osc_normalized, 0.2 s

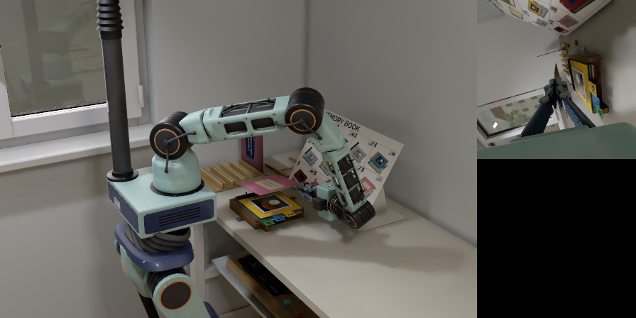R 446 -1 124, 1 99 -13, 2 -13 -99, 1. Base. Camera -582 -1499 954, 44 82 -37, 88 -48 -1

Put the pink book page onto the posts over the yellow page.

[-0.002, -0.007, -0.072, 0.000, 0.000, 0.000, 1.00, 0.000, 0.000, 0.000]
